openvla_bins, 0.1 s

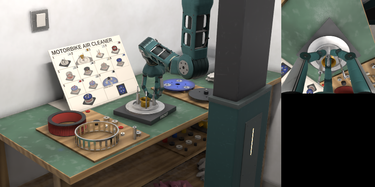R 58 5 1832, 1 93 36, -35 34 -87, 13, tips 0 -15 152, 14 8 152, -12 7 153. Base. Camera 1541, 0 -93 -36

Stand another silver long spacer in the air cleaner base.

128 123 126 128 128 128 32 128 126 128 130 129 128 126 129 128 128 128 128
